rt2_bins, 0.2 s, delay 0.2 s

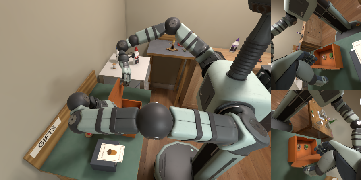R 542 -130 209, 20 15 -97, -60 80 0, 57, tips 12 4 105, 18 73 105, 3 74 105, -11 74 102. L 558 142 207, 21 -17 -96, 69 72 2, 57, tips 13 -5 105, 18 -74 105, 4 -74 105, -10 -75 102. Base. Camera 355 496 714, 14 -73 -67, -98 -20 1

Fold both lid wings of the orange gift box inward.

0 129 128 128 128 127 130 75 128 128 128 128 128 128 128 128 128 128 128 128 128 128 128 128 128 128 74 128 128 128 128 128 128 128 128 128 128 128 128 128 128 128
